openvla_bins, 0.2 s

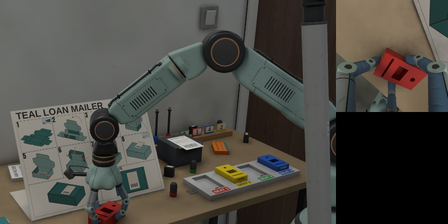R -172 272 1358, -5 95 31, 48 -25 84, 59, tips 0 -35 146, 35 19 146, -33 18 146. Base. Camera 702, 5 -95 -30

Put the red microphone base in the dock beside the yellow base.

128 124 127 128 128 128 77 128 129 128 128 128 128 128 128 128 128 128 128
